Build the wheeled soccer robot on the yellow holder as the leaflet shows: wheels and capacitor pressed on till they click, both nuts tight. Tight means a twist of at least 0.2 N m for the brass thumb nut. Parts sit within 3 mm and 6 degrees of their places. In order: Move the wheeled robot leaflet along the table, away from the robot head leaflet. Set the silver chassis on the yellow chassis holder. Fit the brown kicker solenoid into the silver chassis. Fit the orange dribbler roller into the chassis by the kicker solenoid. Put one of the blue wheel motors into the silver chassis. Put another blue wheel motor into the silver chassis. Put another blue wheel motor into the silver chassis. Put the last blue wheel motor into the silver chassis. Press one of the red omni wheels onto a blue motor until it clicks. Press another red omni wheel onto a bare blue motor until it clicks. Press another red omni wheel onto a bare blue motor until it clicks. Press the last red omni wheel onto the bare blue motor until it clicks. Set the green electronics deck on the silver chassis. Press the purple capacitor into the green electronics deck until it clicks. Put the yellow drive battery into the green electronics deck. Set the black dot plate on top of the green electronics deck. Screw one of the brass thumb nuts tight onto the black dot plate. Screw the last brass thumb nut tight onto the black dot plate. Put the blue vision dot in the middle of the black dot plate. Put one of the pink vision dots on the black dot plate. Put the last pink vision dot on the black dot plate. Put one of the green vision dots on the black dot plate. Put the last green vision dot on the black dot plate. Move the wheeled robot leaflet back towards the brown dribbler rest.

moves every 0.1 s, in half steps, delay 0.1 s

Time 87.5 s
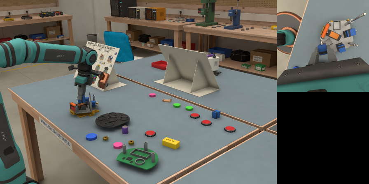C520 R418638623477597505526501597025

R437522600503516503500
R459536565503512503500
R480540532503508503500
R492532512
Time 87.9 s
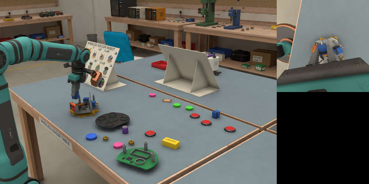C520 R407641641477597508535501594025

R498520504
hold
hold
hold
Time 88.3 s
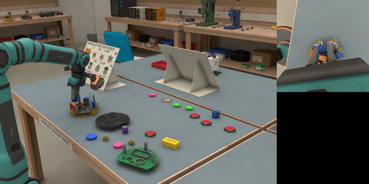C520 R407646643476597509537500593025

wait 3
R502496496
hold
hold
R500498497
hold
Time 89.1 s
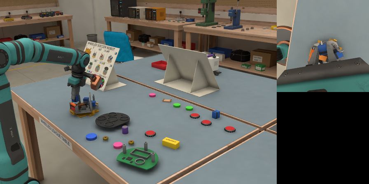C520 R407646642476597509537500593025

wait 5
R499500499
R499502499
R499508499
R499510499
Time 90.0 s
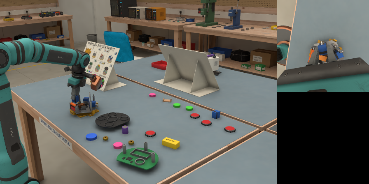C520 R407646642476597509537500593025

R500512497
R500512497
R503512497
R503512497
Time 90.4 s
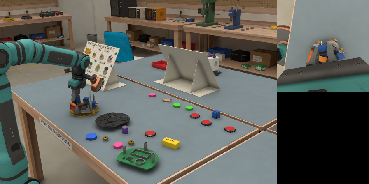C520 R407649642476597509537500593025

R502512496
R500512497
R500512497
R499512499
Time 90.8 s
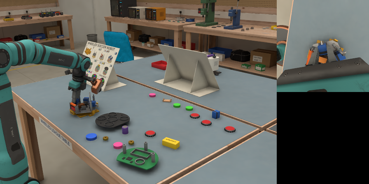C520 R407651642476597510537500593025

R500514497
hold
R500504497
hold
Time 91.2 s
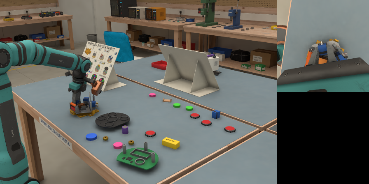C520 R407653642476597510537500593025

hold
R500498497500500500500
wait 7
R500498497500500500510
R500498497500500500505
hold
hold
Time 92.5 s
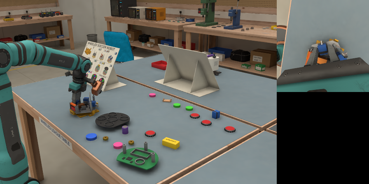C520 R407653642476597510537500593030

R499494499
R499476499
R499448499
R506406497
R514370495
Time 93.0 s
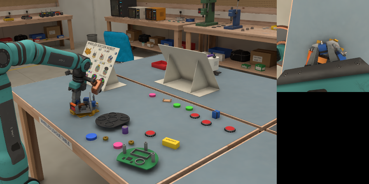C520 R407650642476597510537500593030

R549360488502496496500
R590376480502490493500
R632414472505484490500
R657452468503480489500
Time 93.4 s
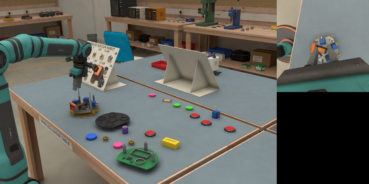C520 R413630641477597510535498594030

R670480464505478487500
R676494462505476485500
R677498463505476485500
R679500462505474482520
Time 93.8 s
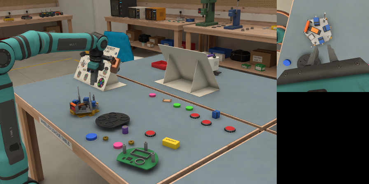C520 R439624636482598510524494597030

R679500462505474482500
R679502462505474482500
R679502462504472480500
R679500465504472480500
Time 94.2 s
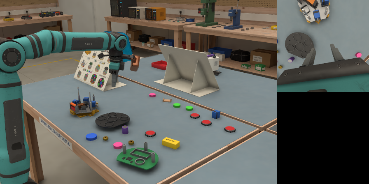C520 R468624630489599511509490599050

R679500465502472482500
R680500463502472482500
R680502463501472480500
R679502462501472480500
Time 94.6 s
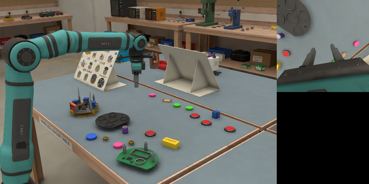C520 R497624624497599512492488599050

R679500462501472480500
R679500462501472480500
R679500465501472480500
R679500465498472480500
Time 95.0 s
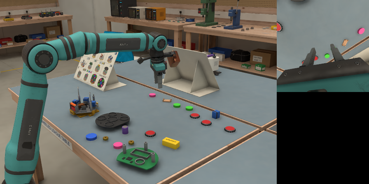C520 R525624618505599513475489596050

R679500465498474480500
R677500463497474481500
R677502463498476483500
R677504463498476483500
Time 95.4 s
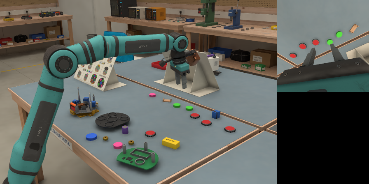C520 R554624612513598514460493591050

R673522464498478483500
R662546467497480484500
R630580474498484489500
R590608483
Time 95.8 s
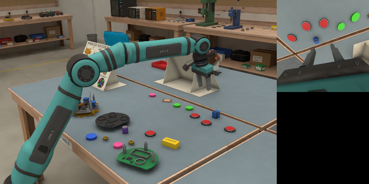C520 R582626606519597514448498586050

R550610490
R520592495
R504556499
R497528500
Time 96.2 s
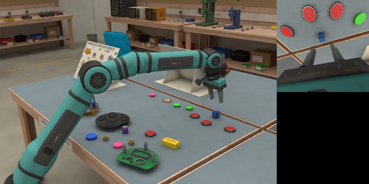C520 R594643603521597515445499583050

R497510500
R497500500499500499500
hold
hold
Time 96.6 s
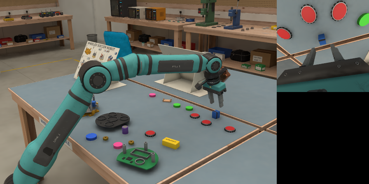C520 R594647603521597515445500583050

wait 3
R496496501
R494496503
hold
hold
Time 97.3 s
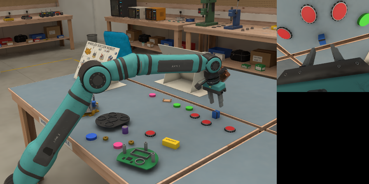C520 R594647603522597514445500583050

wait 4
R497516500
R499534499
R499552499500498500500
R499558499
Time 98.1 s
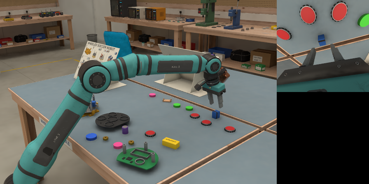C520 R594649603522597514445500583050

R497550500
R497538500
R497520500
R497508500
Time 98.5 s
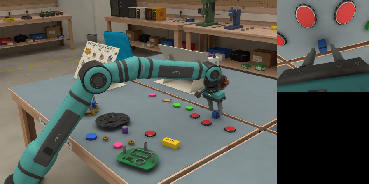C520 R594658603521597514444500583050

hold
R499498501501500499460
R499498501501500499460
R497496500500500500460
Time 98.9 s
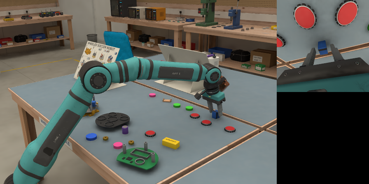C520 R594660603522597514444500583040

R497496500
hold
hold
hold
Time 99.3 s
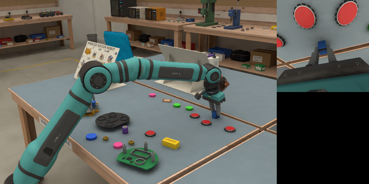C520 R594660603521597515444500583025

hold
R486476502501506501500
R469454501501512501500
R426438505501526504500
R385434504500538508500
R354438509500548508500
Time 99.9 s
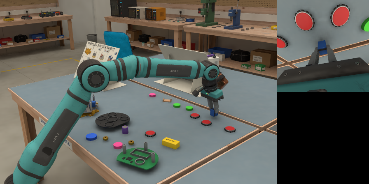C520 R590655603521597514449499586025

R340442508498552510500
R335444509498554510500
R334446508498554510500
R334448508500554508500
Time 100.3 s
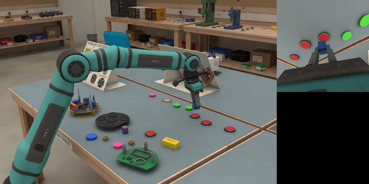C520 R566646605519598508475497597025

R333452506498554507500
R330458506498554507500
R330462506498554507500
R328468505497554506500
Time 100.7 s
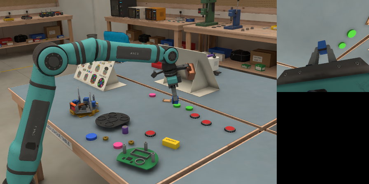C520 R539638607517599502506497600025

R328474505497554506500
R327480506496554504500
R326486504496554504500
R327490503494554503500
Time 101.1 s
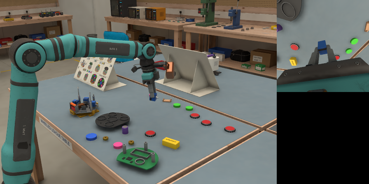C520 R511634608514599496536499593025

R327494503496554501500
R327494503496554501500
R327496503496554501500
R327496503494554500500
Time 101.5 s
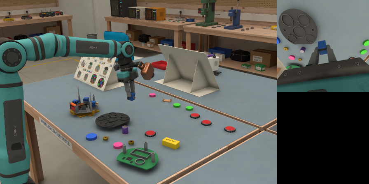C520 R483633609512599489562501578025

R327498503494554500500
R327498503493554498500
R327498506493554498500
R327502512493554495500
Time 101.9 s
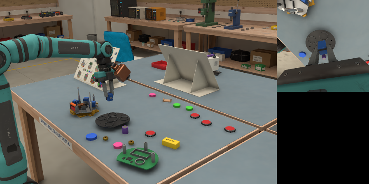C520 R455633610509598483583502555025

R333508522493554495500
R361524543493550495500
R395540566494544497500
R439552569496530498500
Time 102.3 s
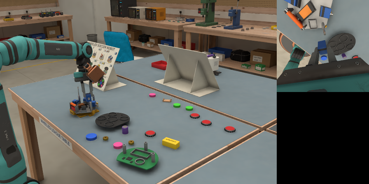C520 R429634614507597477596500528025

R470554559
R490544536
R498532518
R500518506
